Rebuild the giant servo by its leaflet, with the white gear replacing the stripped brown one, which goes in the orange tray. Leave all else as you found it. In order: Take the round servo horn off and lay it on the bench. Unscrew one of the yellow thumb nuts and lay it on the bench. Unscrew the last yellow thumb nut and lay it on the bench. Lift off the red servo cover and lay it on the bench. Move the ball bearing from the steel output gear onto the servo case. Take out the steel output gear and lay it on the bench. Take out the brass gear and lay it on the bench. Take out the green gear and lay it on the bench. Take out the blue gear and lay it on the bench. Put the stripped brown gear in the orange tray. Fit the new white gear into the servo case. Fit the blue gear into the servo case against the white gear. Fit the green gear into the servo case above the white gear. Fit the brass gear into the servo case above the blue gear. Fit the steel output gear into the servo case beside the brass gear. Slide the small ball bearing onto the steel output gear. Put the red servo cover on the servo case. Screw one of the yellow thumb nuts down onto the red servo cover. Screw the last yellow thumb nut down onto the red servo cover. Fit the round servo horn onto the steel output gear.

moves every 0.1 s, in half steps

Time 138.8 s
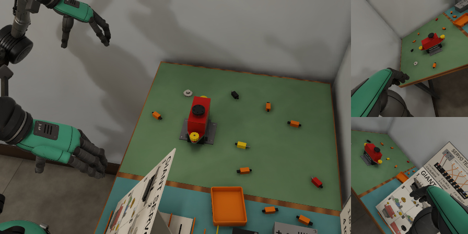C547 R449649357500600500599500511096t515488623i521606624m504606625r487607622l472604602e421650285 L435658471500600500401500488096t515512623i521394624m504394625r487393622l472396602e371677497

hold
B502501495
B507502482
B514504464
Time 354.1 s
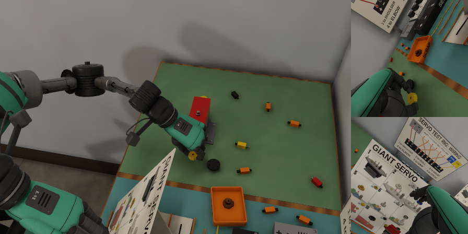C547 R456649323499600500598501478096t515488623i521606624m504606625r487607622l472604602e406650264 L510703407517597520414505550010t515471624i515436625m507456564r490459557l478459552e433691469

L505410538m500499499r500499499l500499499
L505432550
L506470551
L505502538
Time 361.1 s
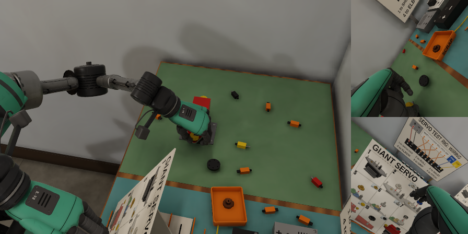C547 R456649322499600500598500478096t515488623i521606624m504606625r487607622l472604602e406650264 L514696413516596522406508532014t517476625i516438624m506457572r491459564l479461558e435690468

L502498520m500500502l500500501
L498500527t497496500i500497501l500500501
L503502530t494497499
L514502527t491497499
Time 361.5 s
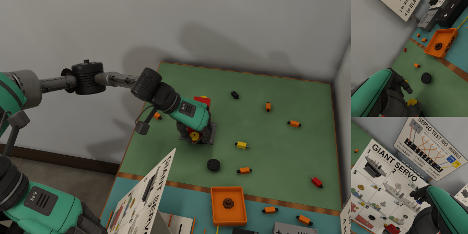C547 R456649322500600500598500478096t515488623i521606624m504606625r487607622l472604602e406650264 L514696416516596521406508532017t523477625i515434626m506457573r491459565l479461559e433690469

L518502528t488496499
L507504530t487491499
L489506529t490486498e477490530
L466506517t496489498
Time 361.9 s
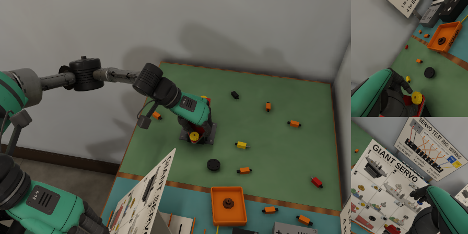C547 R456649322499600500598501478096t515488623i521606624m504606625r487607622l472604602e406650264 L513696421516596522406508532009t515470624i515434626m506457573r491459565l479461559e431689473

L460504508
L473502495t495501500
L491500485t496504500
L495500478t498505501
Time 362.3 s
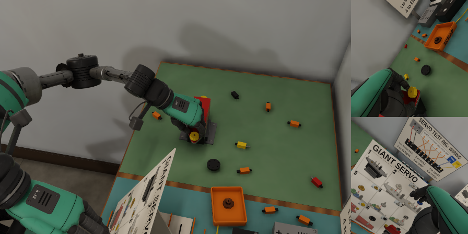C547 R456649323499600500598501478096t515488623i521606624m504606625r487607622l472604602e406650264 L510697420516596522406509531010t510468623i514428626m506457573r491459565l479461559e428688475

L490500475t501505501i501507499
L480500478t504504501i501508498
L477500481t505503501i502510498
L496498476i502512497
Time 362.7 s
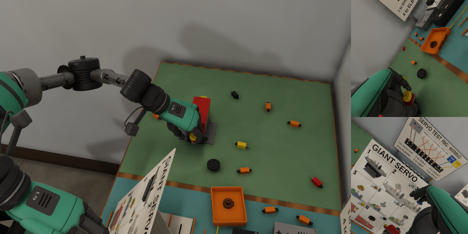C547 R456649322499600500598501478096t515488623i521606624m504606625r487607622l472604602e406650264 L507697416516596522406509532015t514473624i515428626m506457573r491459565l479461559e430689474

L521496473i502513497
L539496482
L543496496i499498501m500500501
L523496509i499495502
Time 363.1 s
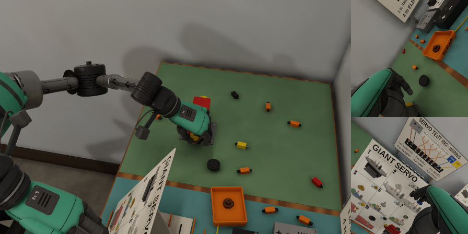C547 R456649322499600500598500478096t515488623i521606624m504606625r487607622l472604602e406650264 L514696413516596522406508532014t517476625i516437624m506457574r491459565l479461559e435690468

L502498520
L497500528t497496499
L503500530t494497499
L512500526t490498499
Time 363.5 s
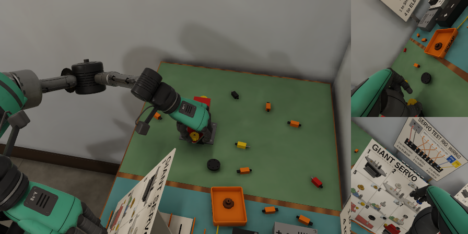C547 R456649322500600500598500478096t515488623i521606624m504606625r487607622l472604602e406650264 L514696416516596521406508532016t524476625i515434625m506457574r491459565l479461559e433689470

L516502527t488497499
L507504530t486493498
L490506531t487487497
L468506518500500500500t494488498
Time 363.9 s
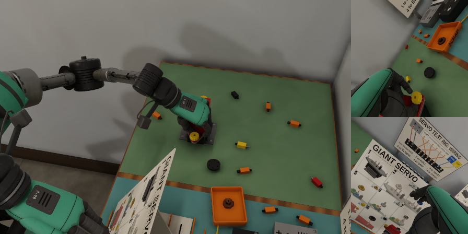C547 R456649323499600500598501478096t515488623i521606624m504606625r487607622l472604602e406650264 L513696421516596522406508532010t515470623i515434625m506457574r491459565l479461559e431689473

L460504508t494495499
L473502495t495501500
L491500488t497504501
L498500485t498506501
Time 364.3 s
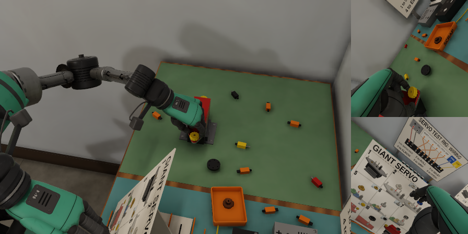C547 R456649323499600500598501478096t515488623i521606624m504606625r487607622l472604602e406650264 L510697420516596522405509531011t510469623i514429626m506457574r491459565l479461559e429689475

Lt501505501i501506499
Lt504504501i501507499
Lt505502501i501508499
Li502509498
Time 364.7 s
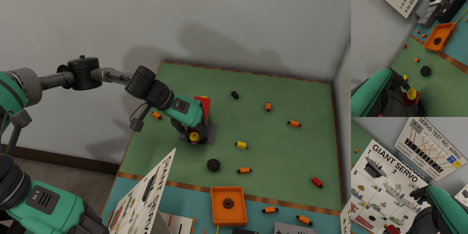C547 R456649323499600500598501478096t515488623i521606624m504606625r487607622l472604602e406650264 L510697420516596522405509531015t513473624i514429626m506457574r491459565l479461559e429689474

Li502510498
L492500490i502511498
L487500483i502511498
L478500479i502512497
L477498481i502514497
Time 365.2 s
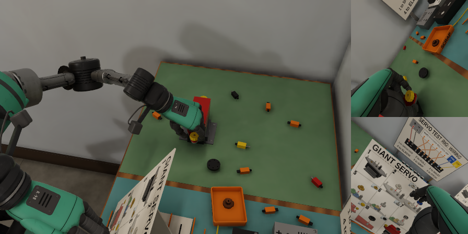C547 R456649322499600500598501478096t515488623i521606624m504606625r487607622l472604602e406650264 L509697417516596522406509532016t515473624i515428626m506457574r491459565l479461559e430689473

L495498478i502515497
L520496475i501514497
L538496481
L543496496i499495501
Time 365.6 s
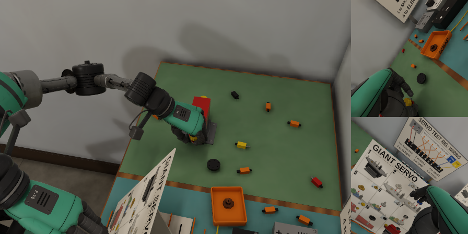C547 R456649323500600500598500478096t515488623i521606624m504606625r487607622l472604602e406650264 L510697413516596522406508532008t515473624i516443623m506457574r491459565l479461559e434690468

L523498512i499491502r499500501
L501496522i499491502e489490517
L498500527
L504500528t494498500
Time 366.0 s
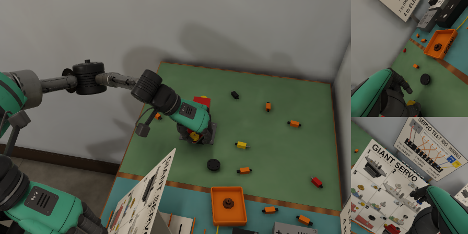C547 R456649322500600500598500478096t515488623i521606624m504606625r487607622l472604602e406650264 L514696415516596522406508532014t522474625i515434625m506457574r490459566l479461559e434689469

L512502526t491498499
L516502527t488496499
L505506529t487491498
L489506529t488486497
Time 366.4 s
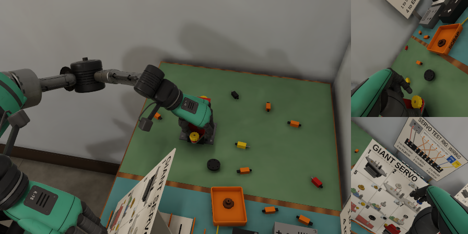C547 R456649323500600500598500478096t515488623i521606624m504606625r487607622l472604602e406650264 L515696420516596522405508531019t513479625i515434625m506457574r490459566l479461559e432688471

L468504518t495489497
L460504508t494494498
L473502495t495499500
L491500485t497503501
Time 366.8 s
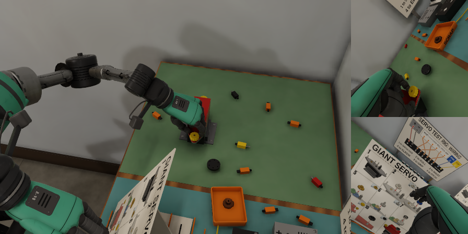C547 R456649323499600500598501478096t515488623i521606624m504606625r487607622l472604602e406650264 L509697421516596522405509531008t511466622i514428626m506457574r490459566l479461559e428688476

L495500478t498505502i501506500
L490500475t502505501i501507499
L480500478t505504501i502508499
L477500481t505503501i502510498
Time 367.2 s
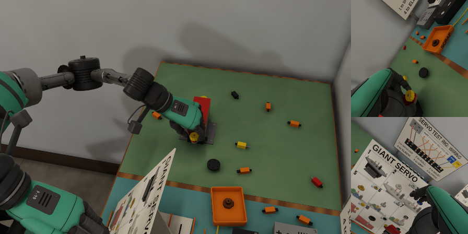C547 R456649323499600500598501478096t515488623i521606624m504606625r487607622l472604602e406650264 L509697418516596522405509531014t511471624i514427626m506457574r490459566l479461559e430689474

L495500478i502512498
L521498473i501513497
L540496480
L543496496i499498501
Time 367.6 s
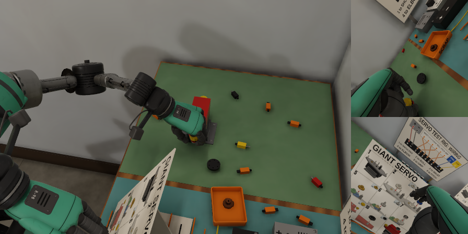C547 R456649323500600500598500478096t515488623i521606624m504606625r487607622l472604602e406650264 L510697413516596522406508532011t515473625i516439624m506457574r490459566l479461559e434690469

L521496511i499495502
L502496520i499495501
L498500527
L504500528t494497499
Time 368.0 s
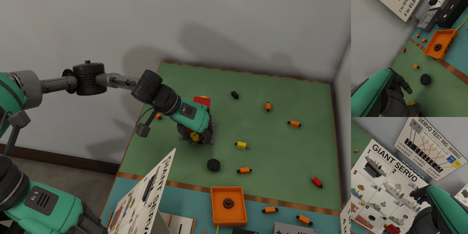C547 R456649322500600500598500478096t515488623i521606624m504606625r487607622l472604602e406650264 L514696415516596522406508532013t522474625i515434625m506457574r490459566l479461559e434690469

L511502528t491498499
L515502528t488497499
L506504532
L489506533t485488498
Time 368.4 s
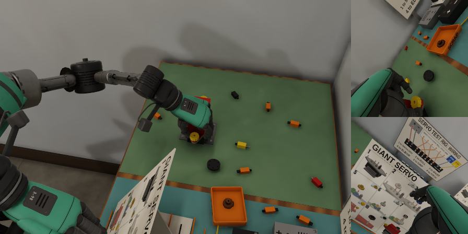C547 R456649322500600500598500478096t515488623i521606624m504606625r487607622l472604602e406650264 L515696418515596522405508532023t520483625i515434625m506457574r490459566l479461559e432689471

L470506519t491488497
L461506506t495495499
L474502496t495502500
L491500485t497504501
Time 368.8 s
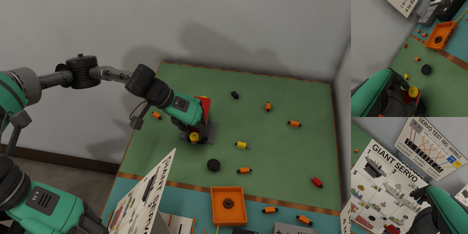C547 R456649322499600500598501478096t515488623i521606624m504606625r487607622l472604602e406650264 L510697421516596522406509532008t512467623i514430626m506457574r490459566l479461559e428688475

L495500478t498505501
L490500475t502504501i502506499
L479500477t504503501i501508499
L477498481t505502501i502510499
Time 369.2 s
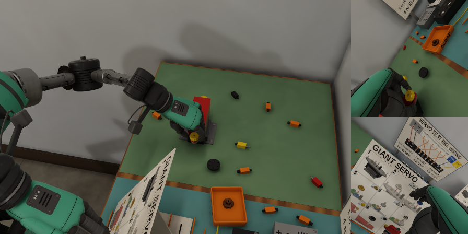C547 R456649323499600500598501478096t515488623i521606624m504606625r487607622l472604602e406650264 L508697417516596522405509531016t512472624i514426626m506457574r490459566l479461559e430689473

L496498476i502512498
L521496470i502514498e527500472
L539496479
L543496496i499498501
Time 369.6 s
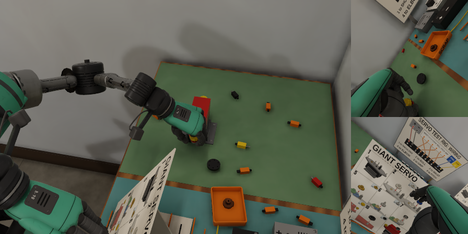C547 R456649323500600500598500478096t515488623i521606624m504606625r487607622l472604602e406649264 L510697413516596522406508532011t515473625i516438625m506457574r490459566l479461559e434689469

L523498512i499495501
L501498522i499495501
L495500527t497496499
L502500527t494498499
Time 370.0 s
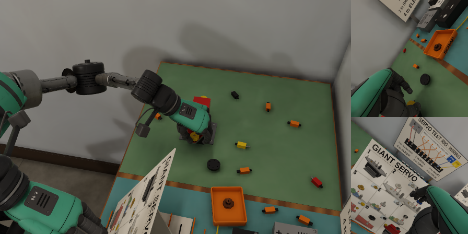C547 R456649322500600500598500478096t515488623i521606624m504606625r487607622l472604602e406650264 L514696415516596522406508532012t522473624i515434626m506457574r490459566l479461559e434689469

L505500522t491499500
Lt488500500
L503502514t486500500
Lt484500500
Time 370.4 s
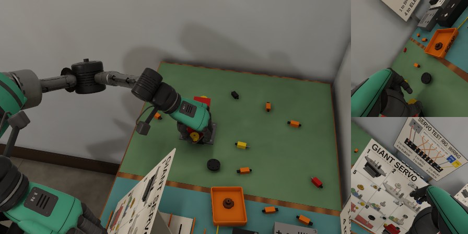C547 R456649322500600500598500478096t515488623i521606624m504606625r487607622l472604602e406650263 L514696416516596521406508532012t525473624i515434626m506457574r490459566l479461559e433689470

Lt482502499i500498500
L495504516t480504499i500496500
L488502519t479503498i500498499
L490492520t478507498i500494500
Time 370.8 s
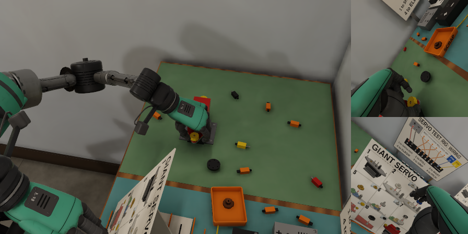C547 R456649322499600500598501478096t515488623i521606624m504606625r487607622l472604602e406650264 L512696417516596522405508531019t513478624i515431625m506457574r490459566l479461559e432689471

L497478508t487508498i500492500
L506466490496500502500t505507501
L518464478492496505500t507507501
L535480463488492509500t510502501
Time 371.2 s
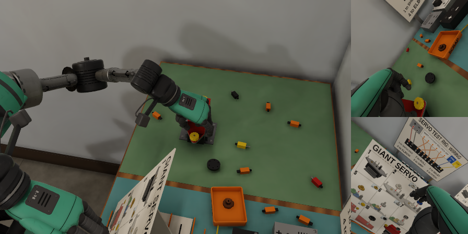C547 R456649323500600500598500478096t515488623i521606624m504606625r487607622l472604602e406650264 L514691416514597519405508530029t509484624i515424625m506457574r490459566l479461559e435687469

L548504450483490513500t506500501i500499500
L549532448477490514500t503499500
L542552455477490514500
L526558474482490510500
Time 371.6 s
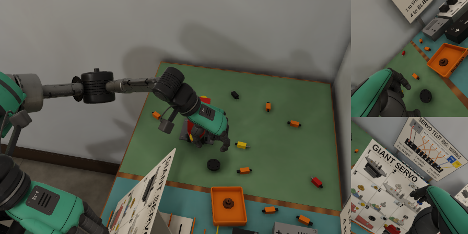C547 R456649322499600500598501478096t515488623i521606624m504606625r487607622l472604602e406650264 L523696406503600506403501523029t515484624i515423625m506457574r490459566l479461559e442689457

L513552487487494506500
L504536498
L500520500
hold
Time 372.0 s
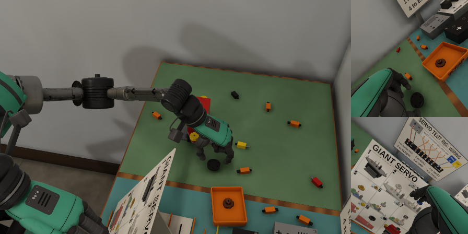C547 R456649323499600500598500478096t515488623i521606624m504606625r487607622l472604602e406650264 L524704404500600500402500520029t515484624i515423625m506457574r490459566l479461559e441693456

L500500500500498500500
L500498500
L500500500500500500500
L498500499
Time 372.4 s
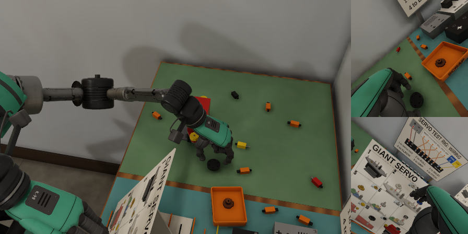C547 R456649323499600500598500478096t515488623i521606624m504606625r487607622l472604602e406650264 L525704404500600500402500519029t515484624i515423625m506457574r490459566l479461559e441693456

L499502497
L498506496
L498512496
L498514499
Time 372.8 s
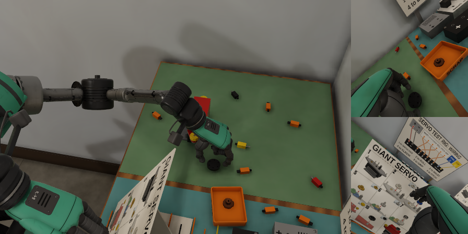C547 R456649323499600500598501478096t515488623i521606624m504606625r487607622l472604602e406650264 L524706403500600500402500520029t515484624i515423625m506457574r490459566l479461559e441694456

L500516500
L500516500
L500510500
hold
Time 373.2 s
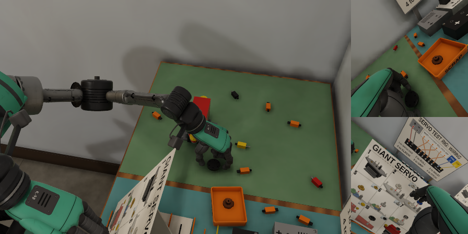C547 R456649323499600500598501478096t515488623i521606624m504606625r487607622l472604602e406650264 L524709403500600500402500520029t515484624i515423625m506457574r490459566l479461559e440695456

hold
Lt500495500i500505500
hold
Li500505500
Lt500497500i500505500
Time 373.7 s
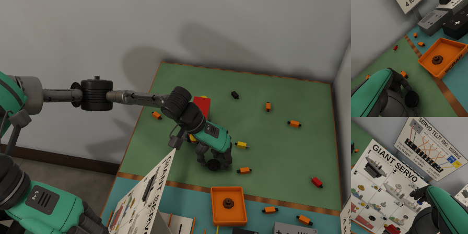C547 R456649323499600500598501478096t515488623i521606624m504606625r487607622l472604602e406650264 L524709403500600500402500520023t515480624i515427625m506457574r490459566l479461559e440695456

Lt500497500i500505500
Lt500497500i500505500
Lt501500500i500502499
Lt501493499i501508498m500500499r500500499
